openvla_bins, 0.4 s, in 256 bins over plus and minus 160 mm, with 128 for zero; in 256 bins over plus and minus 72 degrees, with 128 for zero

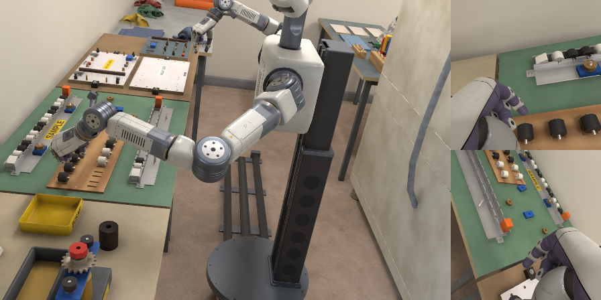R -105 -437 1989, -12 87 48, -77 23 -60, 25, tips 15 19 124, 15 75 125, 6 43 74, -10 40 66, -21 39 59. L -466 17 1368, -14 58 81, 97 -8 22, 32, tips 15 -14 124, 15 -79 125, 6 -44 74, -10 -40 66, -22 -39 60. Base. Camera 813, 12 -87 -48

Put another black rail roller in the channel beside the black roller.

128 128 128 128 128 128 65 128 128 128 128 128 128 128 128 128 128 128 128 128 128 128 116 124 114 87 142 138 86 128 128 128 128 128 128 128 128 128 128 128 128 128 128 128 128 128 128
